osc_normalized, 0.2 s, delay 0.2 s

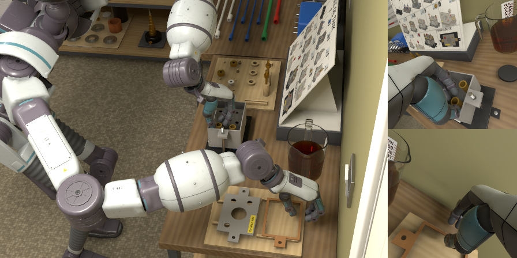R 928 -374 908, 5 0 -100, 100 0 5, 22, tips 22 37 153, 29 79 155, 6 79 155. L 649 -93 956, -4 -8 -100, -69 -72 8, 21, tips 22 -36 153, 34 -78 154, 9 -76 154. Base. Camera 934 -1412 2238, -19 69 -70, 98 20 -7

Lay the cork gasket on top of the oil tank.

[0.000, 0.000, 0.000, 0.000, 0.000, 0.000, 0.62, 0.000, 0.000, 0.000, 0.000, 0.000, 0.000, 0.000, 0.000, 0.000, -0.018, 0.243, 0.112, 0.005, -0.016, -0.107, 0.36, -0.008, 0.036, -0.003, -0.002, -0.052, 0.000, 0.000, -0.066, 0.000, 0.000, 0.000, 0.000]
